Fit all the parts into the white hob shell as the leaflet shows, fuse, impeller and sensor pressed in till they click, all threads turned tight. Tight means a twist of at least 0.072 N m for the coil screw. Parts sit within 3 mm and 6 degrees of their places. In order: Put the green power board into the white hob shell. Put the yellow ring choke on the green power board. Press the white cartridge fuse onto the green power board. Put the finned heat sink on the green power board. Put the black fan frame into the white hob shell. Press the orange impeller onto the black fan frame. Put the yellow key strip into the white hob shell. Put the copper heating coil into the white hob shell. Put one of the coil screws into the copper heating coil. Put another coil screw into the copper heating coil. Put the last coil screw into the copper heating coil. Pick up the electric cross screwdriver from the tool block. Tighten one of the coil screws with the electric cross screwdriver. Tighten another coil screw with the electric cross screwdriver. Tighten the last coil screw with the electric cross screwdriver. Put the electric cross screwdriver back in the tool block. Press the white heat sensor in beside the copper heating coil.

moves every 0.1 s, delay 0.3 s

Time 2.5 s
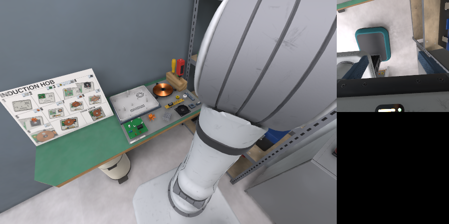C548 R569597356500600501591499541110e523514278

hold
B504500500
B515500500
B527500500
B534500500
B532500500
B524500500
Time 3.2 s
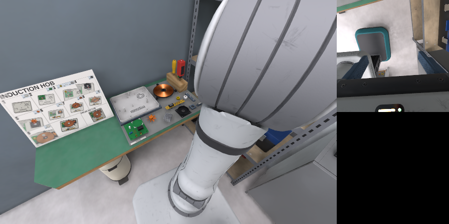C548 R569597356500600501591499541110e523514277

hold
hold
hold
hold
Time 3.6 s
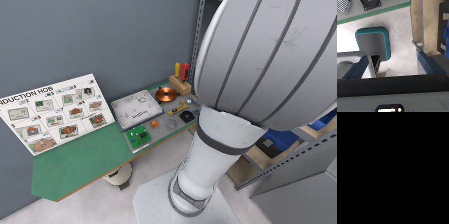C548 R569597356500600501591499541110e523514277

hold
hold
R490505499500500500460
R478510498500499500460
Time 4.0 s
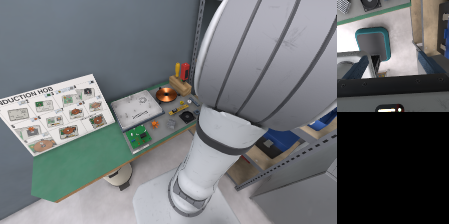C548 R569597356500600501591499541110e523514278

R466516496500499500460
R458519496500498500460
R453522496500498500460
R451523496500498500467
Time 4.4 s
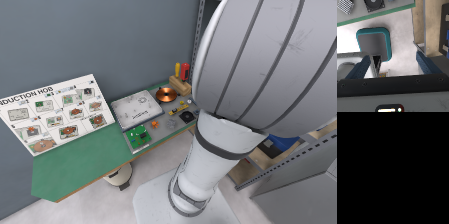C548 R563600355500600501591499542097e522514277

R451523495
R451523496500498501500
R451524496500498501500
R450524496500498501500
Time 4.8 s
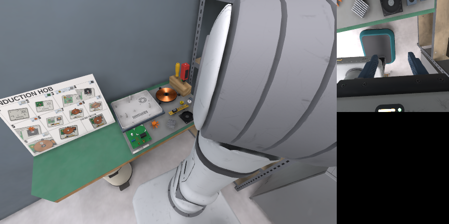C548 R543610354501600501590499544061e520514271

R450523495500498501500
R451523495500498501500
R451523496500498501500
R450524496
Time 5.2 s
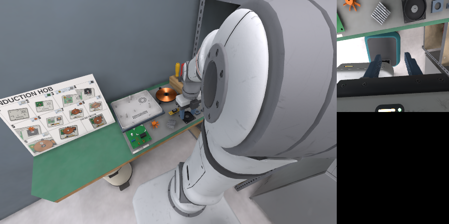C548 R522619352501600501589499546050e522514270

R450524496500498501500
R450523496
R450523497500498501500
R451523497500498501500
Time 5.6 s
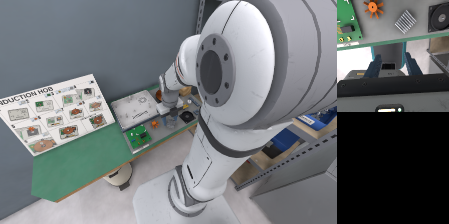C548 R501629350501600500588499548050e523514277

R453523497500498501500
R456521497500498501500
R466517498
R477513499
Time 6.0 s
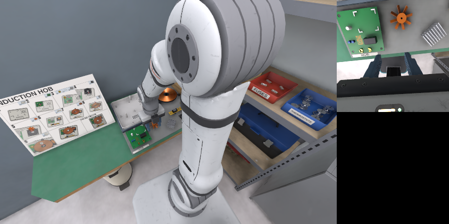C548 R481639348501600500586499551050e516515289

R489508499
hold
R500500500
hold
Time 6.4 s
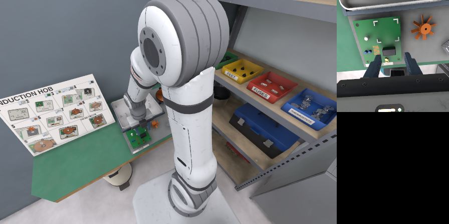C548 R468646347500600500585500552050e507517298

hold
hold
R498508499
R496515497499499500500
R496517497
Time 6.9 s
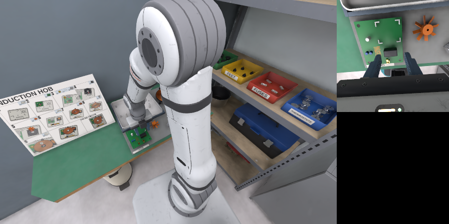C548 R468646347500600500585500552050e506517299

R498514498
R500512499
R500510500
R500506500
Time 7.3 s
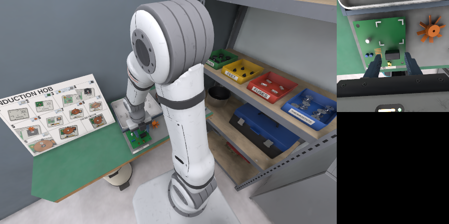C548 R467652346500600499585500553050e502519303

hold
hold
R500500500500500500471
hold
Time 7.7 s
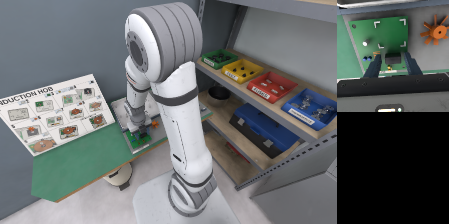C548 R467655346500600499585500553050e501520305

hold
hold
hold
hold
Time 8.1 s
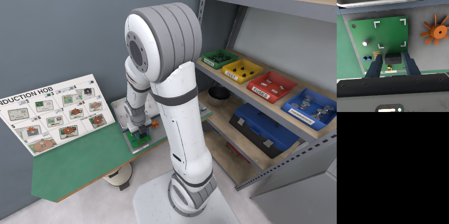C548 R467656346500600499585500553041e500520305

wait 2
R500495501
R500490501
R500483500
R499478502
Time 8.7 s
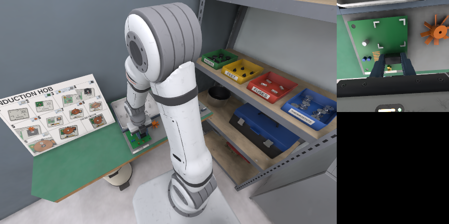C548 R467656346500600499585500553033e500520305

R491477515
R483481530
R476489541
R474496546
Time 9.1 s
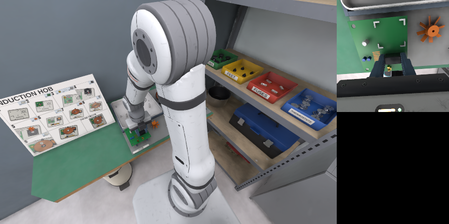C548 R466648347500600500585500553033e504518301

R473500547
R473500548
R473500548
R474500547
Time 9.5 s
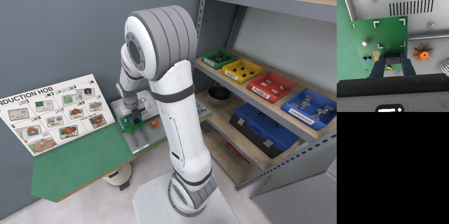C548 R456644364500600499585500553033e499521308

R473500547
R474500546
R478506539
R483514530
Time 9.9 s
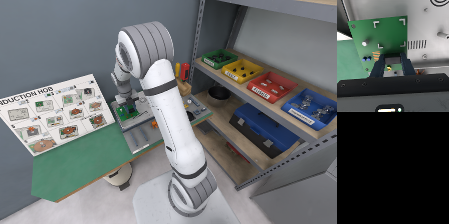C548 R445644384500600499585500553033e491530322

R490519517
R496519506
R500512500
hold
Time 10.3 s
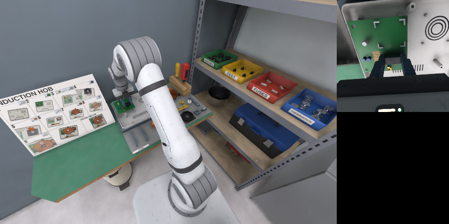C548 R437648399500600499585500553033e484540333

hold
hold
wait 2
R500501500
R500503500
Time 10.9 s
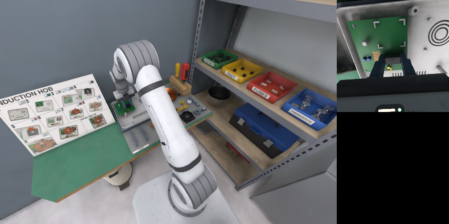C548 R436652400500600499585500553033e482543336

R500505500
R500505500
R500505500
R500505499
R500505499
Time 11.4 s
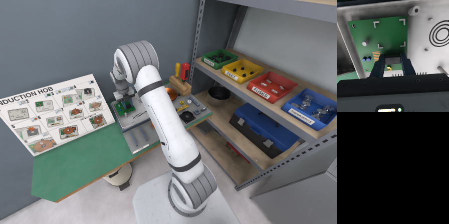C548 R436654400500600499585500553033e482544337

R500504500
R500503500
hold
R500499500
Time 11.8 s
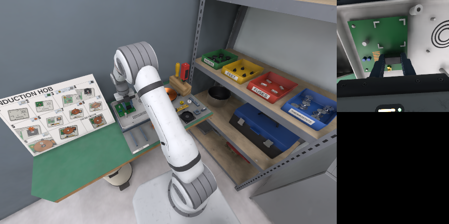C548 R436656400500600499585500553033e481545337

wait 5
R500500500500500500510
R500500500500500500506
hold
hold
R500498500
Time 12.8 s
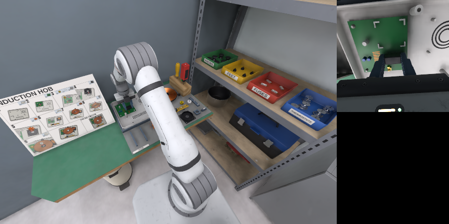C548 R436657400500600499585500553033e481545338

R500494500
R500488500
R500484500
R500484500
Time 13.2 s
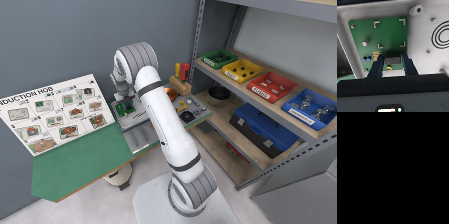C548 R436656400500600499585500553039e481545337

hold
R500497500
hold
hold
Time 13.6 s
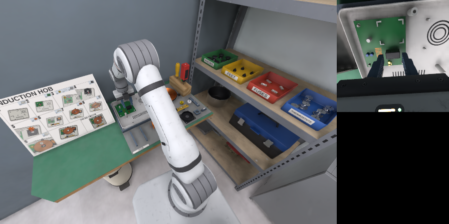C548 R436650400500600499585500553039e482543336

R510493501
R521487503500500500503
R536487505
R547493507
R555498508
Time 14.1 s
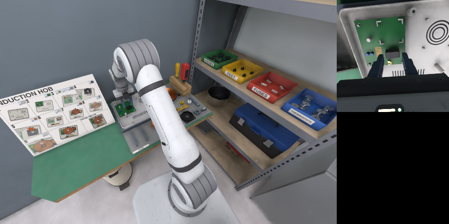C548 R437649400500600499585500553039e483542335

R557499509
R557499509
R557500509
R557499509
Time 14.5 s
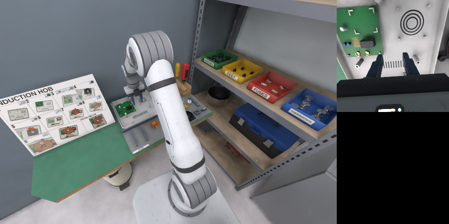C548 R456646403500600499585501553042e493537334

R557499509
R556500509
R556500509
R557500509
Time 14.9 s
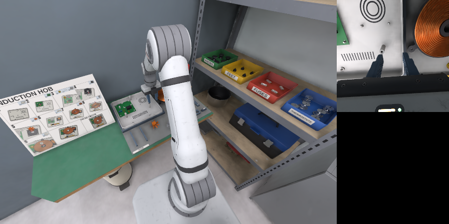C548 R480646407500600499585501553042e504534335

R557499509
R555500509
R550501508
R535507506
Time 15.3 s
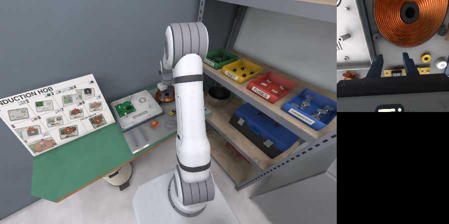C548 R504646411500600499585501553042e515533336

R518513503
R506511501
hold
hold
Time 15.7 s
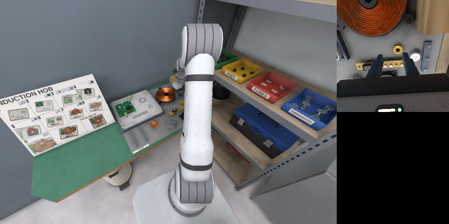C548 R524647414500600500585500553042e523534338

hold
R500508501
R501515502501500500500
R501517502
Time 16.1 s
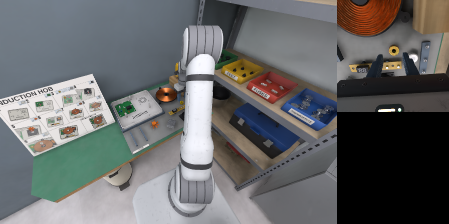C548 R526649415500600500585500553042e524535340

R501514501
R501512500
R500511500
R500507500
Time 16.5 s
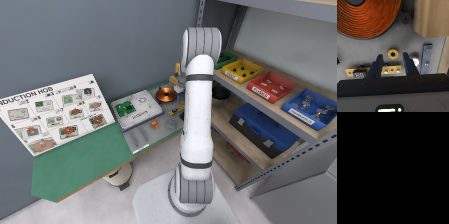C548 R526654415500600500585500553042e524537342

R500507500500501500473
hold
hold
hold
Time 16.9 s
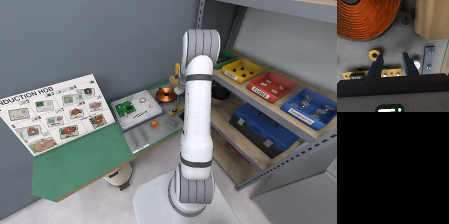C548 R526657416500600501585500553042e524538344

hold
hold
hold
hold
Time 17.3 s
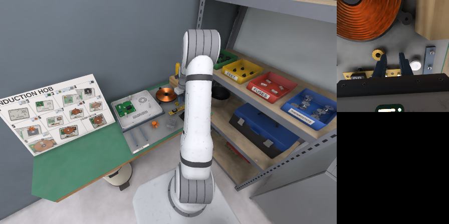C548 R526657416499600501585501552022e525538344

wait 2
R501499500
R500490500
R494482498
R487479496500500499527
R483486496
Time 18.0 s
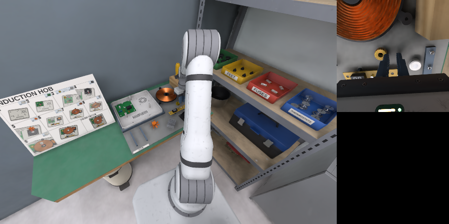C548 R526657415499600500585501552015e525538344

R485494496
R491499497
hold
R500500500
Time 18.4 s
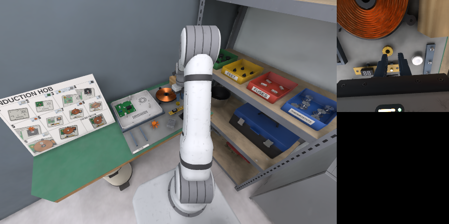C548 R521650414500600500585500552026e522535339

hold
hold
hold
R500508500
R500515500500499501500
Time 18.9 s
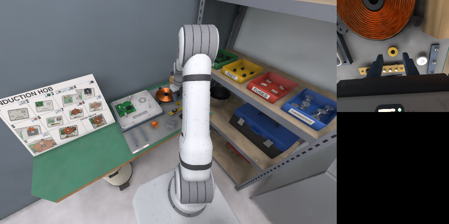C548 R519650413500600500585500552042e521534339

R500517500
R500513500
R500512499
R500510500
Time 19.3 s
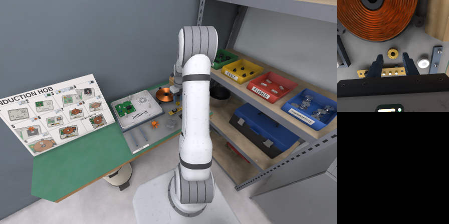C548 R519654413500600500585500553042e521536340

R500506500
R500502500
hold
R500500500500500500473
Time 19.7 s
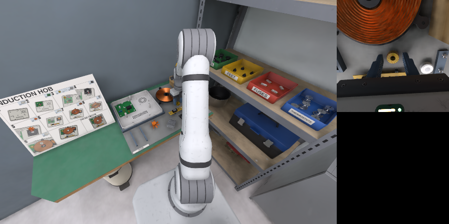C548 R519658413499600500585500553042e521538343

hold
hold
hold
hold
hold
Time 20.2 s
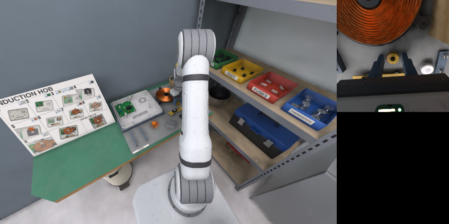C548 R519659413499600500585500553033e521538343

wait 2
R500496500
R500490500
R500483500
R498477500
R485472498500498500500
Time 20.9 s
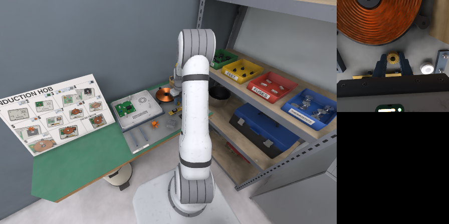C548 R519658413499600500585500553026e521538343

R470472496500496500500
R456481495500492500500
R449492494499488500500
R446498494499485500500
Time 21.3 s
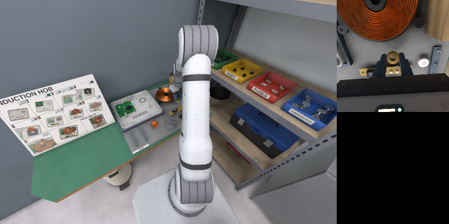C548 R517649413499600500584500554026e520534338

R445500493500485500500
R446500493500485501500
R446500494500485501500
R445499494500485501500
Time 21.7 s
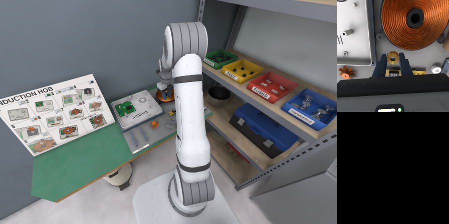C548 R496644411500600500575500566026e511533335

R445500494500486500500
R445500493500486500500
R446500494500485501500
R446500494500485501500
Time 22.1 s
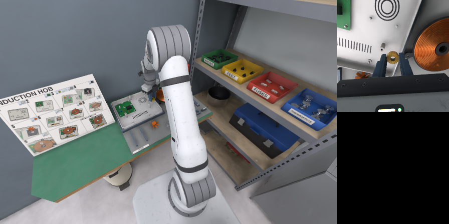C548 R473644408500600500559500581026e501534335

R446500494500485501500
R445500493500485501500
R446500493500486500500
R449502494500487500500
